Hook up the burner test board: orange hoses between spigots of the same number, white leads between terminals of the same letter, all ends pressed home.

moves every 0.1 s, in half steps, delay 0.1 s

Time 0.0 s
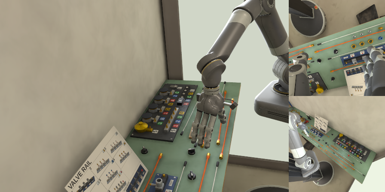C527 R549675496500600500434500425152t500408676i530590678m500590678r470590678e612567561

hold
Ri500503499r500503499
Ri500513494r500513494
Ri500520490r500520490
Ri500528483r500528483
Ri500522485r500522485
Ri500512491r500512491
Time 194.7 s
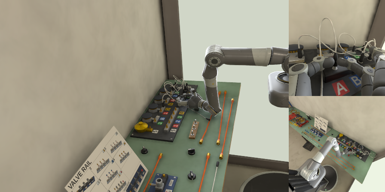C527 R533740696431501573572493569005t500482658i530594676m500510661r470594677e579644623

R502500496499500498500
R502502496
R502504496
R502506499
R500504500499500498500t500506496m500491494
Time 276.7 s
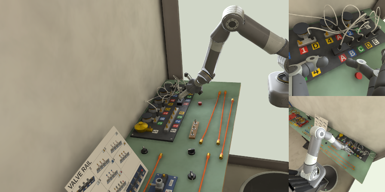C527 R541727675457573553571491570043t500466658i530621659m500532660r470622659e599589602

R502488385506462474500e526476417
R499490389506458474500i500501499e528480420
R497492393508456473500e528484428
R492494396508456473500e527488436
R479496401506456474500e522494444
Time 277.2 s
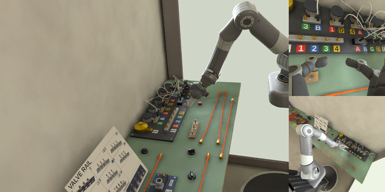C527 R541724644457580542534472590044t500465657i530624657m500532660r470624657e607584581

R467496409508456476500
R457498416508456476500
R450500420508456476500
R447500425509456477500
R445500423509456477500
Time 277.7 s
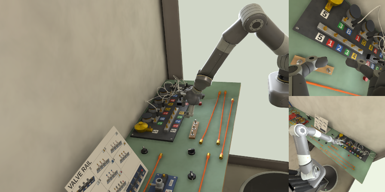C527 R529724620461587531486461591044t500465657i530624657m500532660r470624657e609586570

R444498422509454477500
R444498422509456477500
R444500425509456477500
R444500422508456476500
R443500420508456476500
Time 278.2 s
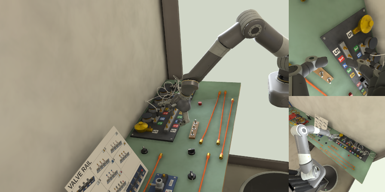C527 R514724598470592524440462571044t500465657i530624657m500532660r470624657e604592568

R442500418506456477500
R443502413506456477500
R444506410506456477500
R447514405504458478500
R452520405503460479500
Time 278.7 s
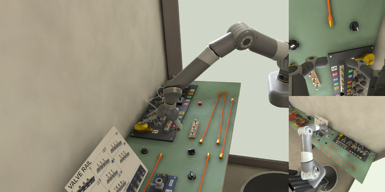C527 R498726573483597520410477536044t500465657i530624657m500532660r470624657e593607567

R459522412502464482500
R466522422502470484500
R473518436499480488500
R479512451498486494500
R488506475499492498500
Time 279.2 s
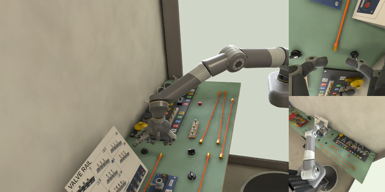C527 R490731553493598519401490512044t500465657i530624657m500532660r470624657e585630564

hold
R500498500
hold
R500502500t500505501m500496500
R499528506500498500500t500506501m500495500
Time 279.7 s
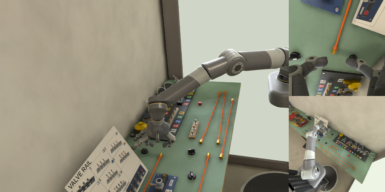C527 R490732552492598518401490511043t500466658i530624657m500532660r470624657e585632564

R499556513500496500500t500506500m500495499
R500574517500494500500t500505500m500495500
R501574516500494500500m500495500
R501564512m500495500
R496550508t500503500m500495500
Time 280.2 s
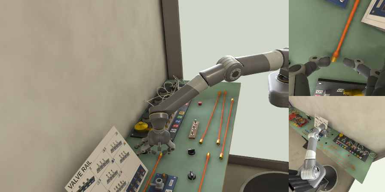C527 R490749555492598518401491506028t500473658i530624657m500524660r470624657e583642566

R497534507t500503500m500495500
R499520506t500504500m500495500
R498508501t500504499m500495500
Rt500504500m500495500
Rt500504500m500495500
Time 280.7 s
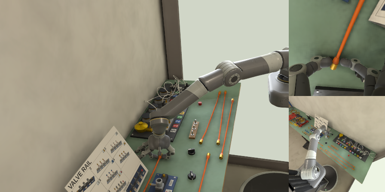C527 R489755556492598518401490506016t500477658i530624657m500517660r470624657e582646566

Rm500495500
Rt500499500m500499499
Rt500501499i500496504m500496497r500496503
Ri500493506r500493506
R502500503t500502499i500493506m500495498r500492506
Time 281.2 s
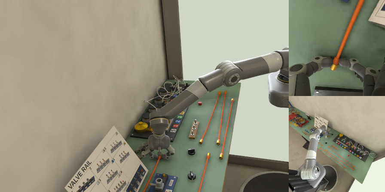C527 R489755556492598518401490506013t500478657i530622660m500515660r470621660e582646567

R504490509503500505500i500493506m500496499r500492506
R508480519508502509500i500493505m500497499r500492506
R512470525514504510500i500496503
R514470531518504509500i500499500r500495503
R516474538523506509500i500499501r500498501
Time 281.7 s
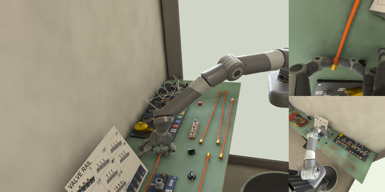C527 R491749562485595528402483507012t500478657i530613666m500514660r470611668e585635562

R519480543526506506500t500502500i500498501m500497499
R519488545529506507500
R519496545529508507500i500499500m500496499
R519500545531510503500t500503499i500497502m500496498r500498501
R519500545533510499500i500496503m500496498r500497502
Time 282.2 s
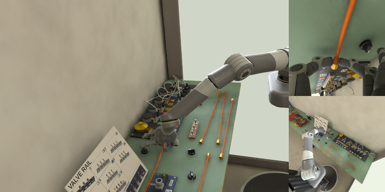C527 R496746575483584552404475509011t500479658i530611667m500513660r470609668e590635552

R516502542535510498500i500495503r500497502
R514500534535510498500
R511500524529510497500
R507500514524508496500
R505502514522506497500
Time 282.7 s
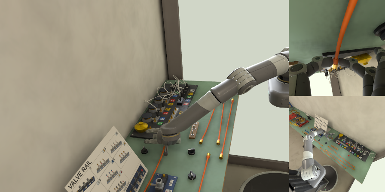C527 R500746584490566575404474511011t500479658i530606671m500513660r470606670e591652548

R505502511521504498500
R505500507513504498500
R502500503504502499500i500499500m500497499r500499501
Ri500501500m500498500r500501500
R500500500i500503499r500502499
